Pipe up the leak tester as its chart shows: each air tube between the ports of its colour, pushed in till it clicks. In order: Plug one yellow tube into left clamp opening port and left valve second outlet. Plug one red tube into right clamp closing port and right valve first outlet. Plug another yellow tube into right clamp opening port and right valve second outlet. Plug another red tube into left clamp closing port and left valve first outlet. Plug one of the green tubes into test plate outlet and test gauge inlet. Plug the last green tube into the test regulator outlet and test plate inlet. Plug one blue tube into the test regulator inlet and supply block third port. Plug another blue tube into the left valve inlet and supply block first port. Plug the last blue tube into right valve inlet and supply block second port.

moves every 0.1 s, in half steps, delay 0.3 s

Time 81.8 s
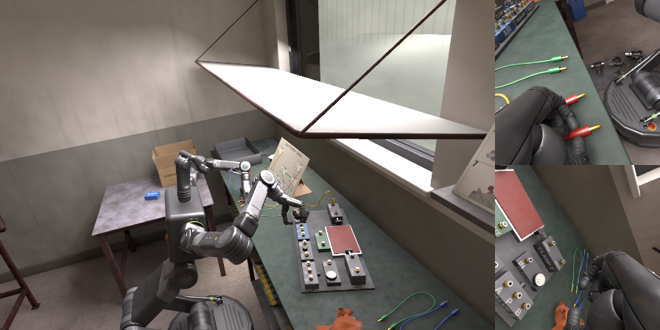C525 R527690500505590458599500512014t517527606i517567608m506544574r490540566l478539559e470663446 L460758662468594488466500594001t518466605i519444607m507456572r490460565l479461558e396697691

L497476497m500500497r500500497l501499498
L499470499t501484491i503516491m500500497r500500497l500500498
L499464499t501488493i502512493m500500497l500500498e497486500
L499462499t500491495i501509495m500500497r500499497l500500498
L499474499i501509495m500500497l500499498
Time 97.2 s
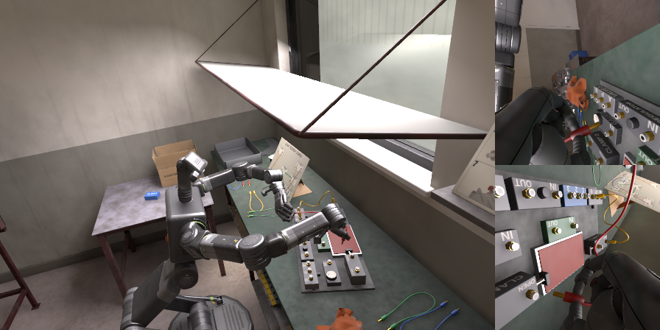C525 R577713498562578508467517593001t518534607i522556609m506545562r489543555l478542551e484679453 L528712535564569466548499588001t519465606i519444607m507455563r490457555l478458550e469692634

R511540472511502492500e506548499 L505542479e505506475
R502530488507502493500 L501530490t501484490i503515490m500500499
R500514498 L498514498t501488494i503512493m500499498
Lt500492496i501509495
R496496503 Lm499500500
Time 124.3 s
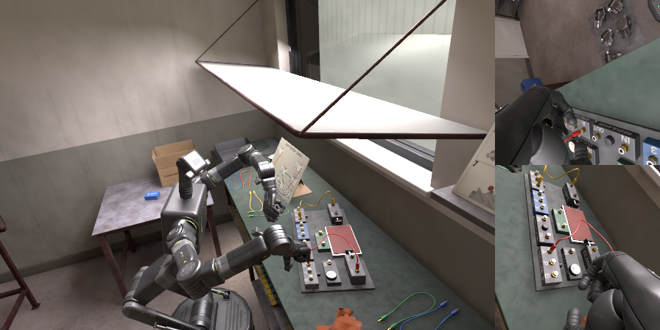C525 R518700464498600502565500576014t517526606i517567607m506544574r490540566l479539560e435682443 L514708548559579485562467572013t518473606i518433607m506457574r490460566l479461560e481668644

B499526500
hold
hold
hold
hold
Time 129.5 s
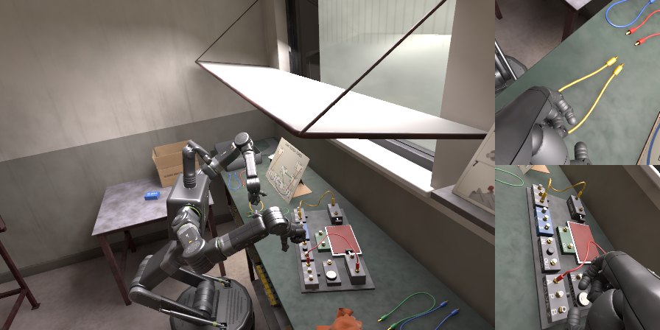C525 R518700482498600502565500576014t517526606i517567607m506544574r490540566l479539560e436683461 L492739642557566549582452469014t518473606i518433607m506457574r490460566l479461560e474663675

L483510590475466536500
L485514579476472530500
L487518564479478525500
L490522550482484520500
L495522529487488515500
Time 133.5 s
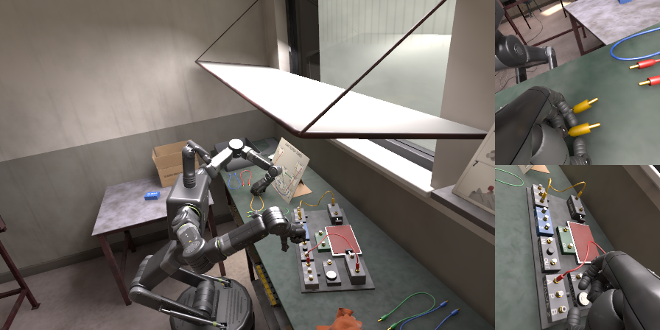C525 R518700481498600502565500576014t517526606i517567607m506544574r490540566l479539560e436683461 L487758682491594533597501525006t518468606i518437608m506457574r490460566l479461560e459684708

L501510503t500497501i500499500
L501508503
L498500503t500498501
L496492502
L496482502t500502500e495486501
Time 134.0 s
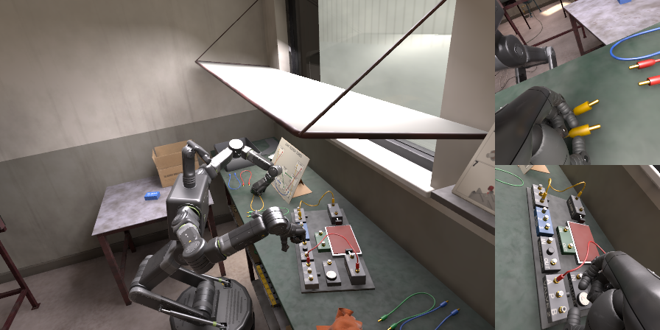C525 R518700482498600502565500576014t517526606i517567607m507544574r490540566l479539560e436683461 L487758682491594533597501525002t518465606i518438607m506457574r490460566l479461560e459685708

L497472501t501494496i501508496m500500499r500500498l500500499
L497464501t501487492i502514492m500500497r500500497l500500497
L497462501t501489493i502511494r500500497l501500497
L499474502t501491496i502508497m500500497r500500497l501499497
Lt499504504i499500505m500499503r500500503l500500502
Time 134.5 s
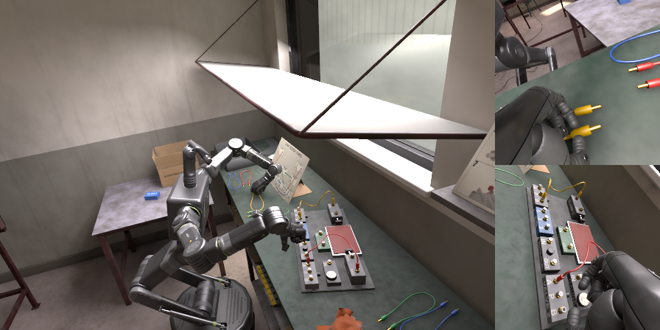C525 R518700482498600502565500576014t517526606i517567607m506544574r490540566l479539560e436683461 L487754682491594533597500525000t518461604i519442605m506457573r490460565l479461559e457682709

Lt499502503l500500503
Lt499499502i498502503
Lt500496498i500504498m501500500r500499500
L497498501t501491495i502509494m500500498r500500498l500500499
L494496494t501496497i501504496m500500499
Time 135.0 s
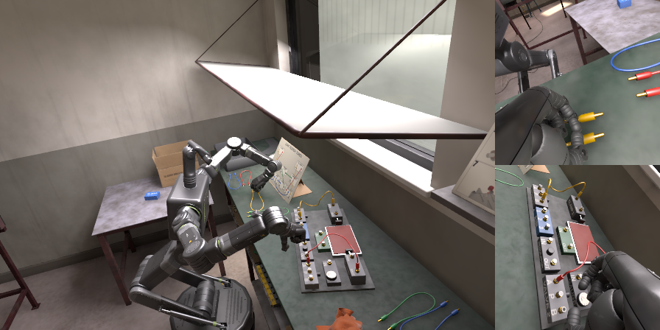C525 R518700482498600502565500576014t517526606i517567607m507544574r490540566l479539560e436683461 L487750682491594533597500525000t518460606i519446608m506456573r490460565l479461559e456681709

L494492487t500506500i499494499r499500500l501500500
L492490482t500513501i498487500m500500502r500500501l500500501
L490490481t499514502i498487501
L490490481t500510502r500500501
L489490482t500504500
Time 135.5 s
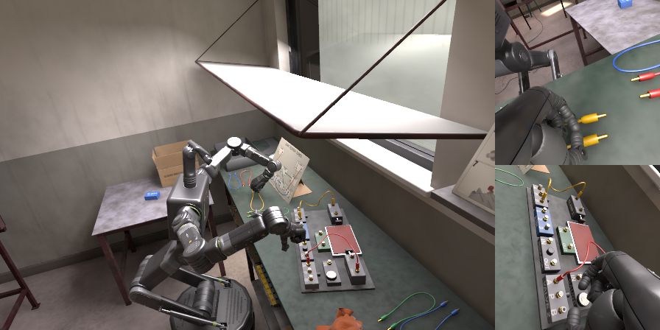C525 R518700482498600502565500576014t517526606i517567607m506544574r490540566l479539560e436683461 L486749680491594533597500525000t518464606i518441607m506456573r490460565l479461559e457681709

L493492489
hold
hold
hold
L493502508500504500500
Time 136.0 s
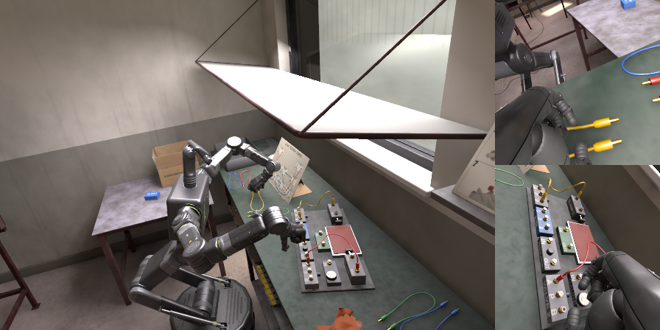C525 R518700482498600502565500576014t517526606i517567607m506544574r490540566l479539560e436683461 L484747677491594533597500525013t518473606i517433608m506456574r490460566l478461559e457680708

L488504514500510500500
L482506520500516500500
L480508523500522500500
L479514525500526500500
L480520523500526500500e488502509
L485524519500520500500
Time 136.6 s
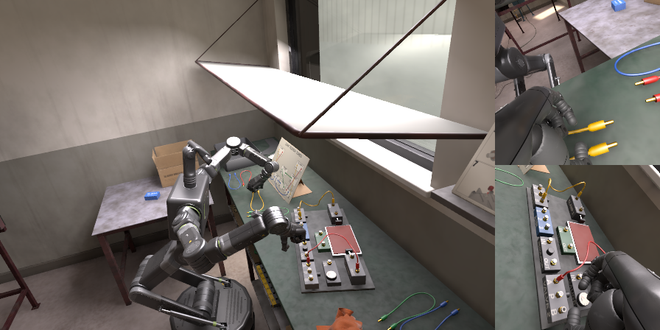C525 R518700482498600502565500576014t517526606i517567607m507544574r490540566l479539560e436683461 L482749680495594534599500515013t518473606i517433608m506456574r490460566l478461559e455681710

L489524512500512500500
L492522507
L494520506
L498516503
L499514502
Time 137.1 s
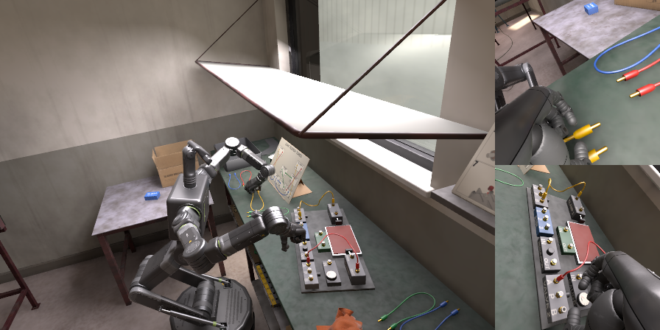C525 R518700482498600502565500576014t517526606i517567607m506544574r490540566l479539560e436683461 L479754684499594534600500501013t518473606i517433608m506456574r490460566l478461559e453683712

L505514503500500500500
L513514505t498502502
L518514505t497503503
L518514505
L518514505t496505504
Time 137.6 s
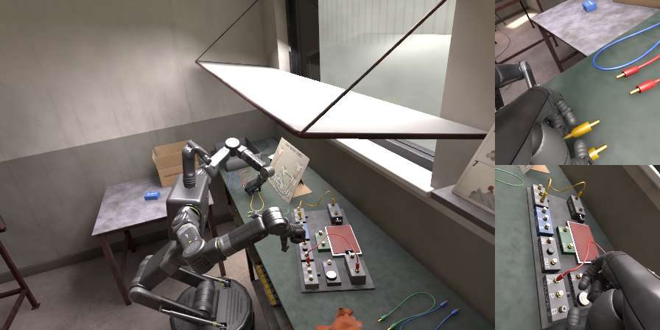C525 R518700481498600502565500576014t517526606i517567607m506544574r490540566l479539560e436683461 L480756684501594535600499500010t519470604i517433608m506456574r490460566l478461559e454683712

L519516504t495507505
L519516504t495508505
L520516502t496507506i500503500
L517518503t498505505i501505500
Lt498505505
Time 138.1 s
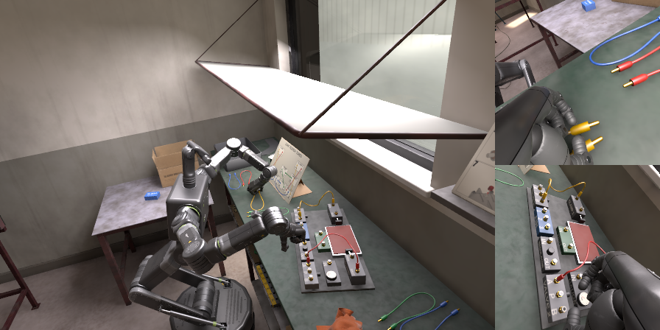C525 R518700482498600502565500576014t517526606i517567607m506544574r490540566l479539560e436683461 L484756684501594535600499501006t519466602i517433608m506456574r490460566l478461559e456683710

Lt497505506i500505500
L501516503t497505507i500505500
L500516504t497505507i500499500
L501516503t497504507i500499500
L502518504t497504507
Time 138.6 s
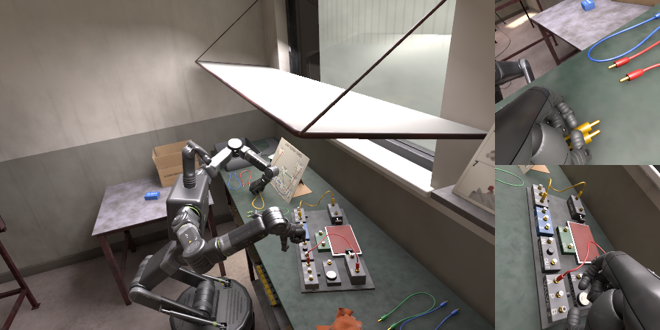C525 R518700481498600502565500576014t517526606i517567607m507544574r490540566l479539560e436683461 L486756684500594534600499501000t521459600i518439608m506456574r490460566l478461559e457684709

Lt497504507
L500518504t496504507
hold
L497510505
L497502505i500501499e501496498
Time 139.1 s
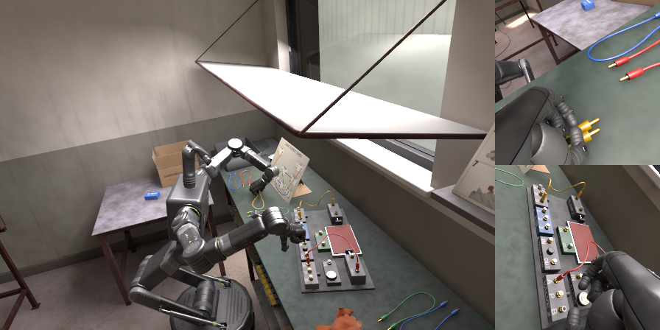C525 R518700481498600502565500576014t517526606i517567607m506544574r490540566l479539560e436683461 L486756684501594535600499500000t521456600i518437608m506456574r490460566l478461559e458684709

L498492503t497505506e498490499
L499482502t498503505
L497472501
L497464501t499498502
L497474501t500495497i501508497m500500499r500500499l501500499
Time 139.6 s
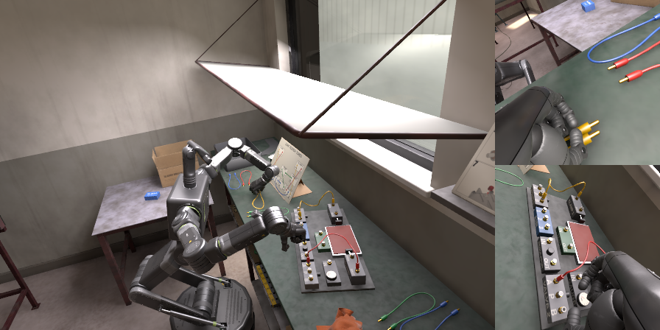C525 R518700482498600502565500576014t517526606i517567607m507544574r490540566l479539560e436683461 L486755684500594534600500501000t519458604i518437608m506456574r490460566l478461559e457683709

L499488502t500500501i500502500m499500500r501500500l501500500
Lt500500501i500504501m499500500r500499500
Li500503502m500500501r500500501
Li501505500
L502498497t500511500i500496499
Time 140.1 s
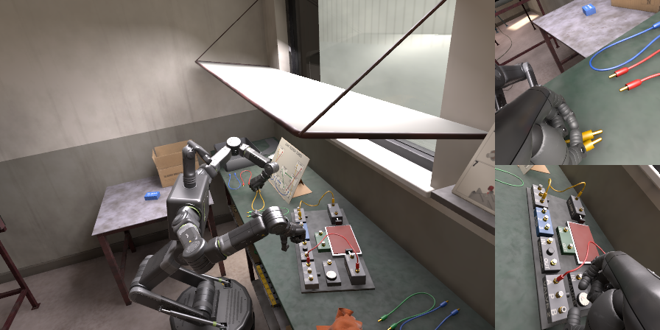C525 R518700482498600502565500576014t517526606i517567607m506544574r490540566l479539560e436683461 L486750684500594534600500501000t518456606i518441607m506456574r490460566l479461559e456681709

L509494489500498500500t500516500i499489499
L515490481500496500500t500514501
L518490480
L518490480500498500500t499503499
L518490480498496499500t500501499
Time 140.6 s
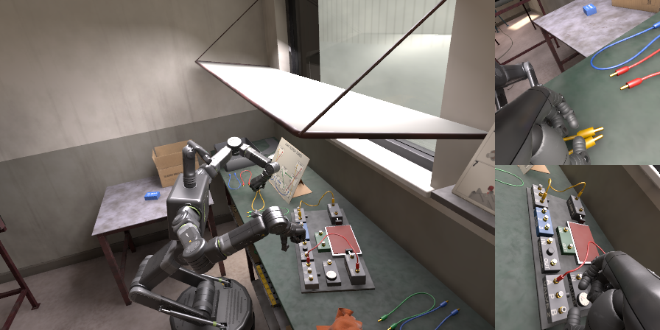C525 R518700482498600502565500576014t517526606i517567607m507544574r490540566l479539560e436683461 L488749682499594534600500502010t518471607i518434607m506456575r490460567l479461559e458680708

L514492483
hold
hold
hold
hold
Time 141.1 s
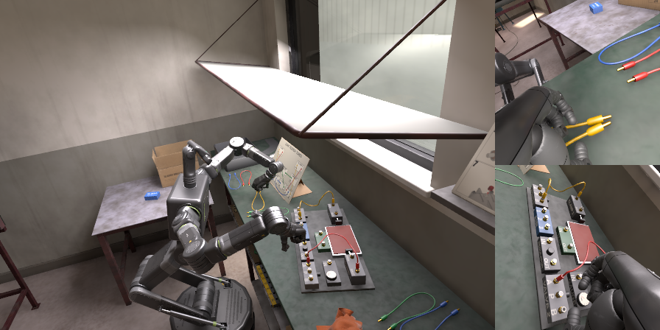C525 R518700482498600502565500576014t517526606i517567607m507544574r490540566l479539560e436683461 L492747678499594534600500504014t517473606i518433607m506456575r490460567l479461559e462680704

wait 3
L498500503
hold
hold
L497498501
L498498499
L499502495e505494491
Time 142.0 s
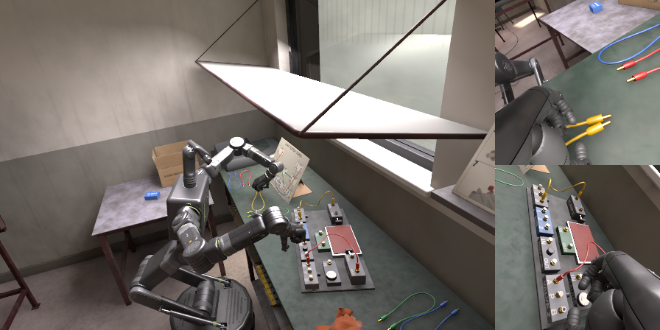C525 R518700482498600502565500576014t517526606i517567607m506544574r490540566l479539560e435683461 L492748678499594534600500504014t518473606i518433608m506456575r490460567l479461559e461680704

L497510489
L496524484
L496536484
L496540491
L499534497500500500500
L499522502
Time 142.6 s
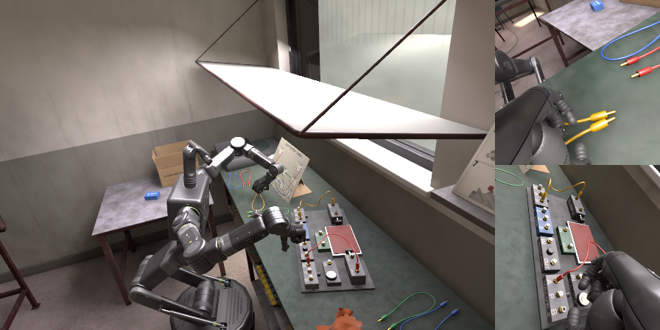C525 R518700482498600502565500576014t517526606i517567607m507544574r490540566l479539560e436683461 L492752675499594534600500504014t518473606i518433608m506456575r490460567l479461559e464680702

L502512501
L508502502
L517500503
L526498503
L531500502e520498477
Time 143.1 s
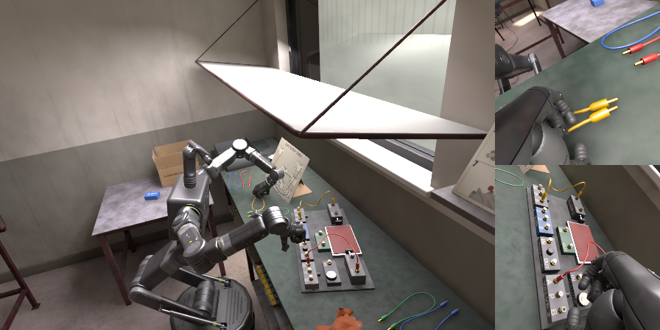C525 R518700482498600502565500576014t517526606i517567607m506544574r490540566l479539560e436683461 L492757675499594534600500504014t518473606i518432608m506456575r490460567l479461559e466683701

L534498501i500501500
L531494502
L519478504i499501500
L505460503500502500500
L492458507500514500500
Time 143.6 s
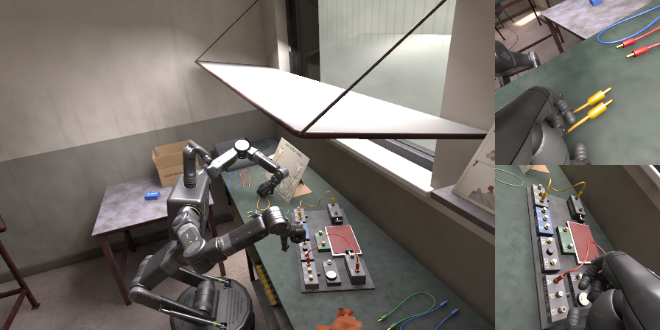C525 R518700482498600502565500576014t517526606i517567607m506544574r490540566l479539560e436683461 L500757675498594534600500504014t518473606i518433608m506456575r490460567l479461559e469683697

L482468511500526500500
L479476516501534498500e482478515
L479478516501534498500
L485486510500522500500
hold
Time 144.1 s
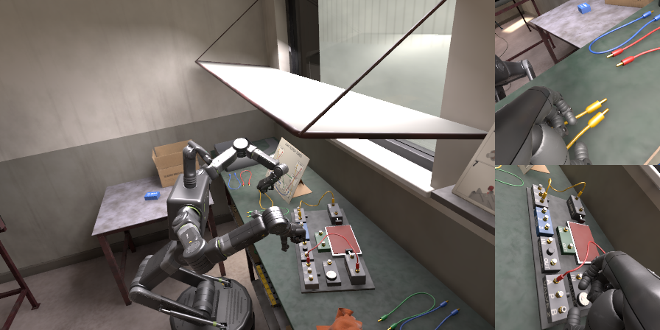C525 R518700482498600502565500576014t517526606i517567607m506544574r490540566l479539560e436683461 L499749677504594534599500490014t518473606i517433608m506456575r490460567l479461559e466679699

L499498502
hold
hold
L495502509500490500500
L491506516500478500500
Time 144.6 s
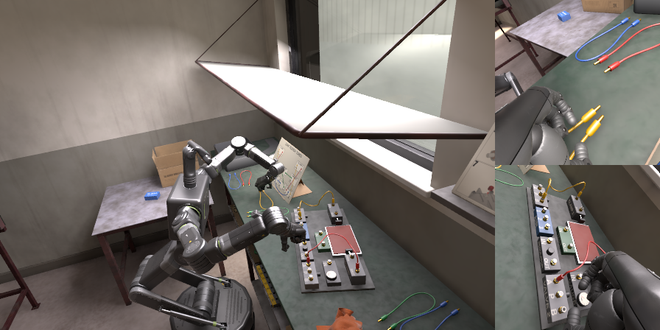C525 R518700482498600502565500576014t517526606i517567607m506544574r490540566l479539560e436683461 L498748678507594533598500480014t518473606i517433608m506456575r490460567l479461559e465678700

L490516522500466500500
L492522523500462500500
L494526519500468500500
L495528513500480500500
L496526507500490500500e502510501
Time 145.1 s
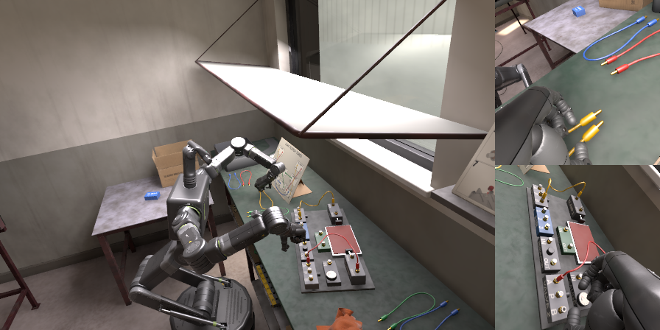C525 R518700482498600502565500576014t517526606i517567607m506544574r490540566l479539560e436683461 L496750681500594534600500500014t518473606i517433608m506456575r490460567l479461559e463681703

L495522504e504504498
L496516502
L498516503t500497500i500502501
L500516504t500495500i500502502
L500518504i500502503
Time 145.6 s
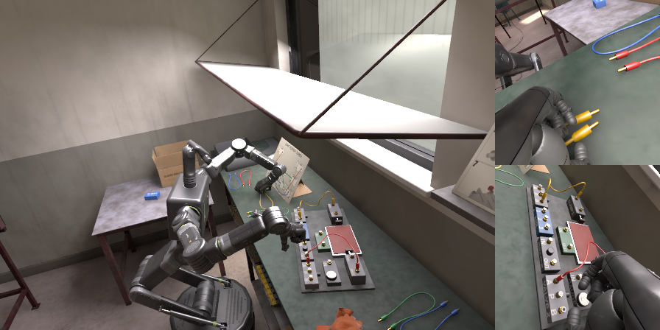C525 R518700482498600502565500576014t517526606i517567607m507544574r490540566l479539560e435683461 L495755683496594534600501510013t518473606i518434606m506456575r490460567l479461559e463683703

Lt500497500i500502502
L496506502t500498500i500504501
Lt499498500i500504501
Lt499497500i500504501
L501508503t500497500i500499500
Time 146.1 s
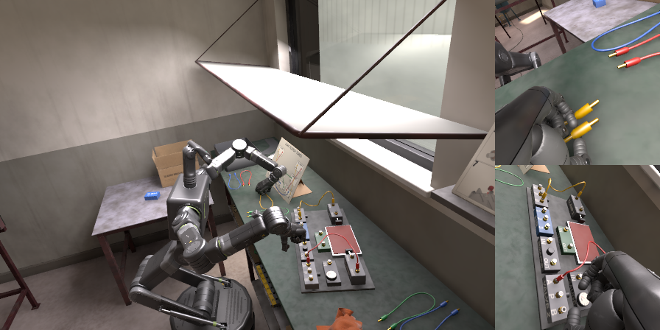C525 R518700482498600502565500576014t517526606i517567607m506544574r490540566l479539560e436683461 L495758683496594534600501510005t518468606i518439607m506456575r490460567l479461559e464684703

Lt500497499i500503499m500500499r500500499
Lt501489494i502512494m500500497r500500497l500500498
Lt502482490i504519490
L498498503t502481489i504519489m500500497r500500497l501500497
L498490503m500500497r500500497
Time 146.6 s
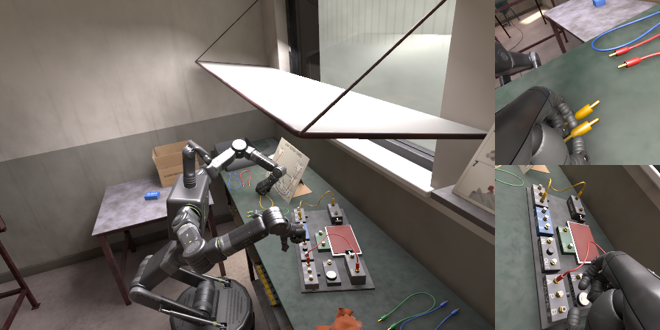C525 R518700482498600502565500576014t517526606i517567607m506544574r490540566l479539560e436683461 L495758683496594534600501510001t518465605i518441606m506456573r490460565l479461559e464684703

L499480502t503481489m500500497r500500497l501500498
L499472502t503480488i504519488m500500497r500500497l500500498
L499464502t503482489i504518489m500500497r500500497l500500498
L497462501t503486492i503515492m500500497l500500498
L497474501t502490495i502510494m500500497r500499497l500499498
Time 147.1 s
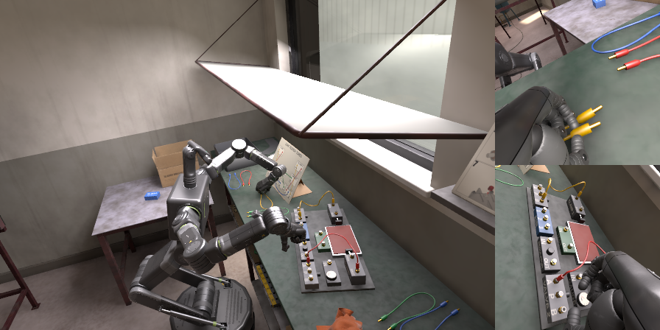C525 R518700482498600502565500576014t517526606i517567607m506544574r490540566l479539560e436683461 L495755683496594534600500509000t517464605i519443607m506456568r490460561l479461555e463683704

Lt502491496i502509495m500500497l500499498
hold
Lm500499498r499499499l500499499
hold
L498490499499500497500
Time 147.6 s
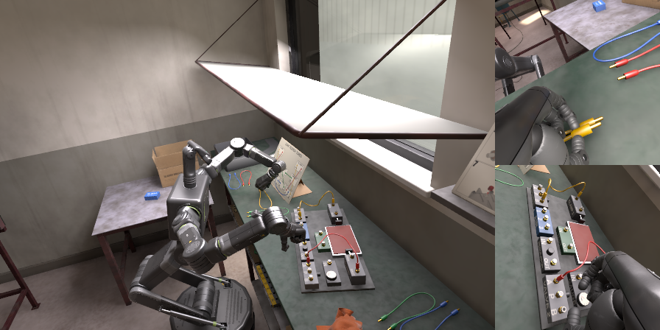C525 R518700482498600502565500576014t517526606i517567607m506544574r490540566l479539560e436683461 L495750683497594534600500509000t517464606i519443608m506456564r491459557l479460552e462681704

L499476497498498492500r500498499l500499499e486484504
L499454495496494486500e477476512
L497436494494490478500e467470518
L498416492491486472500
L497402489489482464500
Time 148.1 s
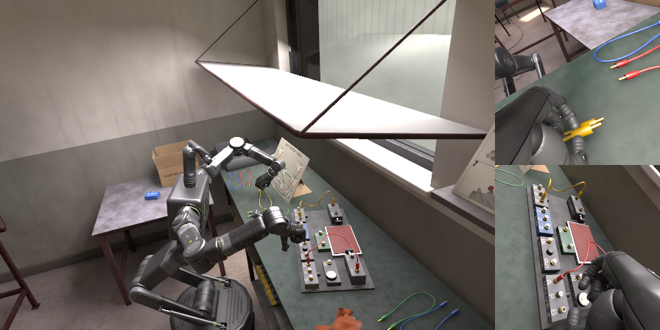C525 R518700482498600502565500576014t517526606i517567607m506544574r490540566l479539560e436683461 L495746683500594533599496511000t517464606i519443608m506455563r490457556l478458551e460679705

L497392489484478459500
L497392489482476455500e433480533
R497498510 L497394489477476455500e434488531
R495502525 L496396486475476456500e437494529
R493506544 L497400489471474458500e444502526
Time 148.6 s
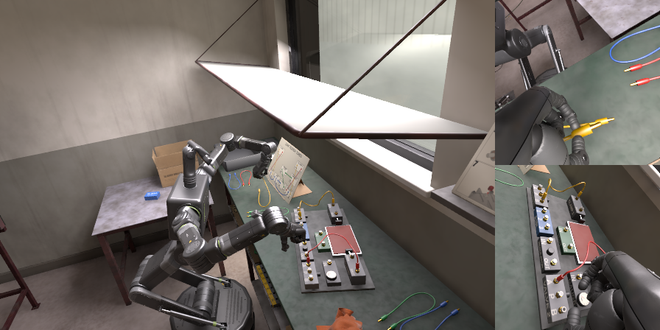C525 R518700482498600502565500576014t517526606i517567607m506544574r490540566l479539560e436683461 L496722679526593525590468528000t517464606i519443608m506455563r490457556l478458550e445673714

R489510563 L497404489468474459500
R487512583 L499408490466476462500
R486512605498498499500 L497406489464478463500
R486510621494492494500 L499406490460478466500e474528517
R484508633486480488500 L499406490459478467500e482532515
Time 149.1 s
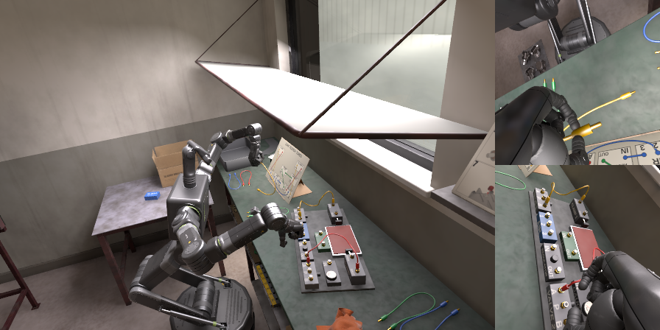C525 R516702494498600502565500576014t517526606i517567607m506544574r490540566l479539560e434684460 L497697676554583511565450556000t517464606i519443608m506455563r490457556l478458550e431673720

R483504638480468482500e530474520 L500406488455480470500t502488493i501511494e486530513
R482500640476460477500e540468527 L498404487454482471500t503486491i502513492
R485494632478458474500e544468532 L499402486451486472500t503484490i503515491
R484494625481454473500e548470537 L500396484450488474500t503485491i503514491e493512505
R485492618485452470500e545474537 L502392480449490476500t503484491i503515491
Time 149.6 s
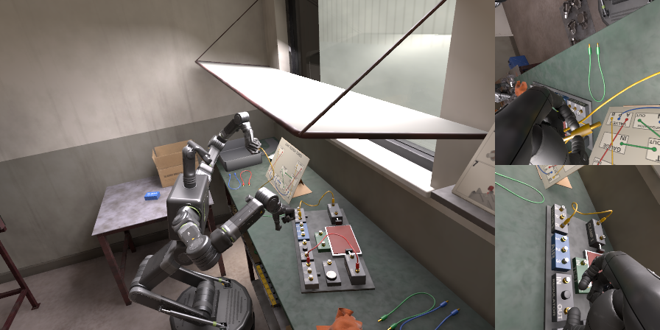C525 R514704526510599489549505587014t517526606i517567607m507544574r490540566l479539560e441679464 L498673672574567496540461583000t517464606i518443608m506455563r490457556l478458550e426679723

R483494615489450471500e544478539 L503386479450492478500t503482489i503517489
R481498609492450470500e541484537 L502380471456494480500t503480488i504518488
R482498605496450470500e537488535 L505374464468496484500t503480487i504519487
R480500604501450470500 L507394447480498491500e541454473
R479504601505450471500 L512436431
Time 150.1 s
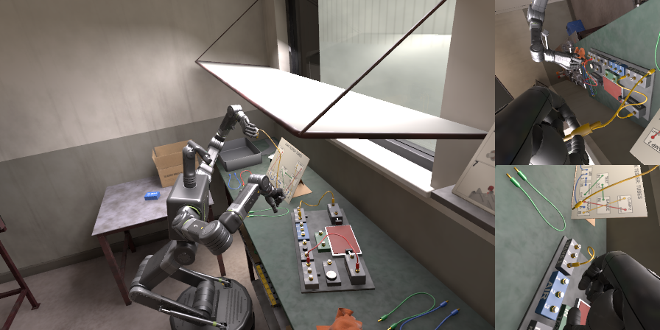C525 R511703555539591486512510599014t517526606i517567607m507544574r490540566l479539560e452673474 L499646667586546479527493596000t517464606i518443607m506455563r490457556l478458550e426679723

R479506601508452470500 L510470423
R478508603512452470500 L500480427t503482489i503518489
R478508607516452468500e542522535 L491482439t503486492i503514492m500499499
R479510610520454470500e545530542 L488486456t502490494i501510494r500499499
R485510616524456470500e550536549 L491492472t502491495i502509495
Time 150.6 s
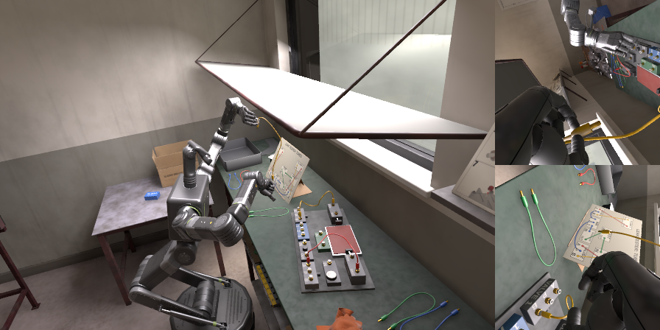C525 R507704583562578511472509596014t517526606i517567607m506544574r490540566l479539560e463674483 L502630651588541476526500596000t517464606i519443608m506455563r490457556l478458550e435669717

R495512622528458472500e556550560
R507512617527462476500e555554566 Lm500500501
R517510607525470480500
R527506587517480487500
R534502570509490492500
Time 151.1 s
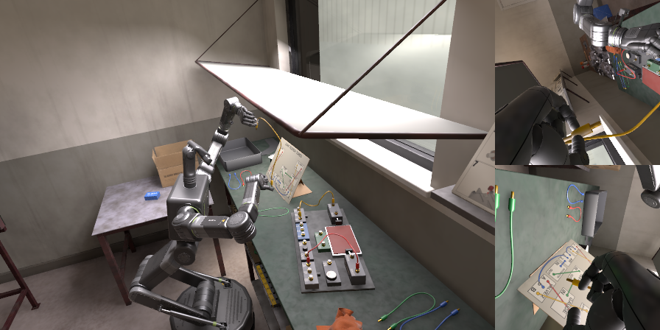C525 R505706614568555549440502580014t517526606i517567607m506544574r490540566l479539560e475683496 L501628645588540476526500597001t517464606i519443608m506454562r490456555l478458550e436666715

R532498548
R526498531
R516498516
hold
R500498500
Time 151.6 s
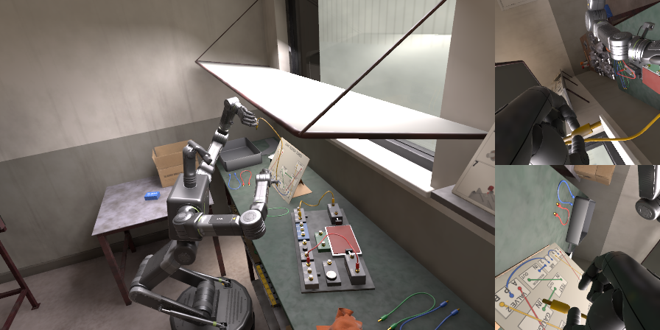C525 R513707631566547559433500575014t517526606i517567607m506544574r490540566l479539560e483691510 L501628646588540476526500597001t517464606i519443608m506454563r490456555l478458550e436666715

hold
hold
hold
hold
R499498495 L496496495
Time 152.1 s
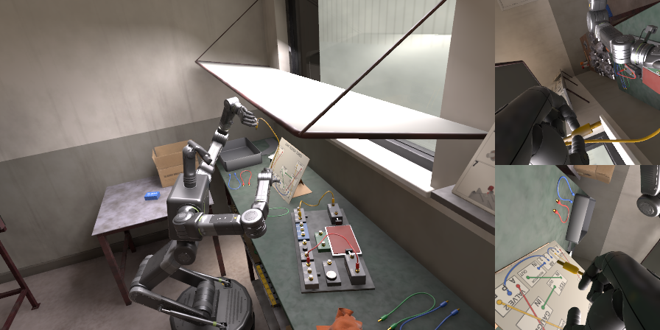C525 R514707632566547559434500575014t517526606i517567607m506544574r490540566l479539560e483691512 L500628645588540476526500596001t517464606i519443608m506454563r490456555l478458550e436666715

R498498492 L497496494
hold
hold
hold
R498498499
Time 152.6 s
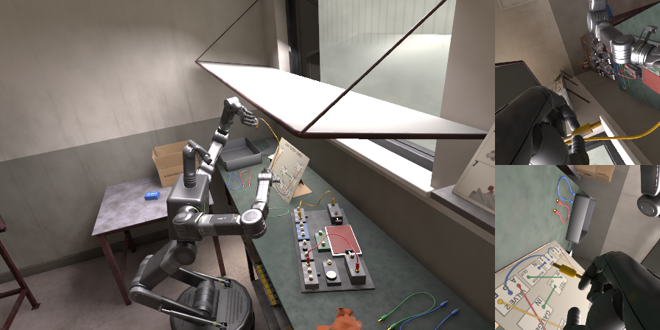C525 R514707631566547559434500575014t517526606i517567607m507544574r490540566l479539560e483692511 L500628645588540476526500596001t517464606i519443608m506454563r490456555l478458550e436666715

hold
hold
hold
hold
hold
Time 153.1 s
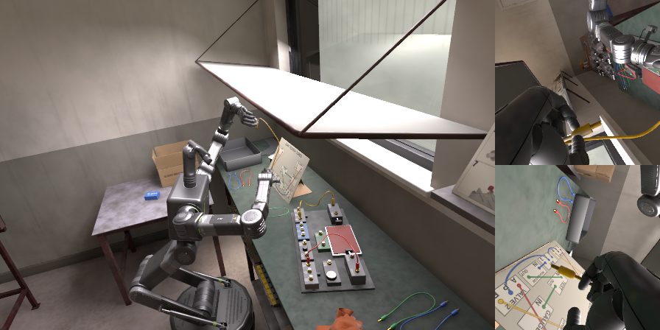C525 R514707631566547559434500575014t517526606i517567607m507544574r490540566l479539560e483692511 L500628645588540476526500596001t517464606i519443608m506454563r490456555l478458550e436666715

R497498498
R485506503502500501500
R473516510503500502500e500494500
R467524522507500504500e502494508
R470526532510500503500
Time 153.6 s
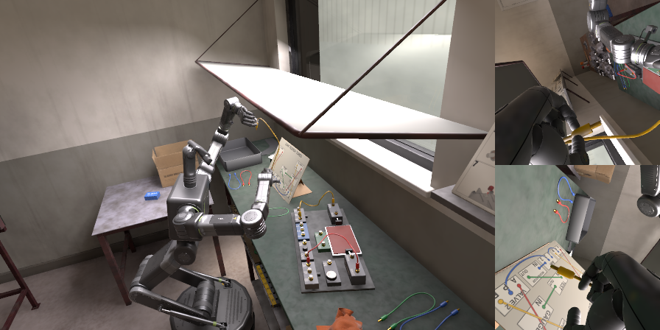C525 R513708631566547559434500575014t517526606i517567607m507544574r490540566l479539560e483692511 L501628645588540476526500596001t517464606i519443608m506454563r490456555l478458550e436666715

R486522536508500502500
R505516535
R516508528
R514502520t500503500i500498500
R510498510t500505500i500496500
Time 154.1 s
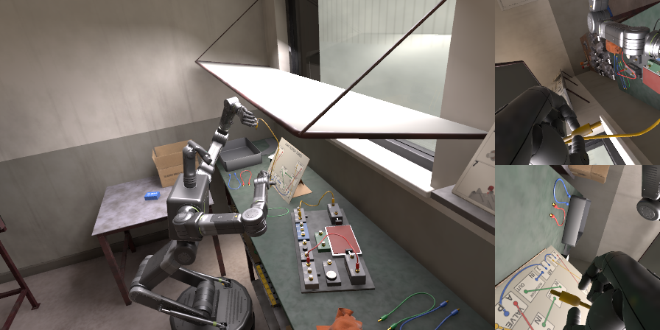C525 R509714639565545561434494575014t517526606i517567607m506544574r490540566l479539560e484692516 L500628645588540476526500597001t517464606i519443608m506454563r490456555l478458550e436666715

R504498505i500496500
R502498501i500496500
R502498501t500502500i500495500
hold
Rt500502500i500495500
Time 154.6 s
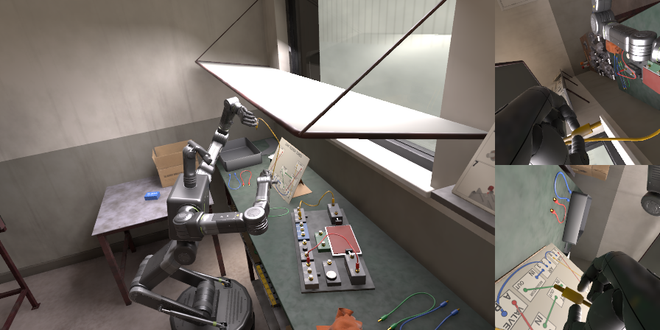C525 R512714643565545561434494575008t517531606i518563607m507544574r490540566l479539560e485694519 L500628645588540476526500596001t517464606i519443608m506454563r490456555l478458550e436666715

R498496499t500503500i500495500
R500496500t500503500i500495500
Rt501502499i501497499
R500498500t501510494i502490494m500500497r500500497l500500498
Rt502517490i503484489
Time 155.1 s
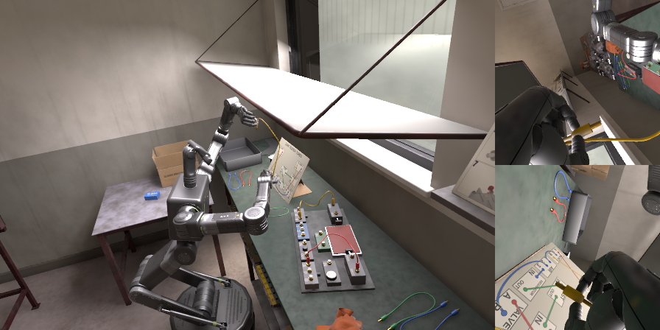C525 R513714643565545561434494575002t517534607i518557608m507544574r490540566l479539560e485694520 L500628645588540476526500596001t517464606i519443608m506454563r490456555l478458550e436666715

Rt503520488i504482488m500500497r500500497l501500497
Rt502515491i503487492m500500497r500500497
Rt502512494i502490495m500500497r500500497l501500498
Rt500500502i500499502m500500504r500500503l500500503
Rt500502502i500498501
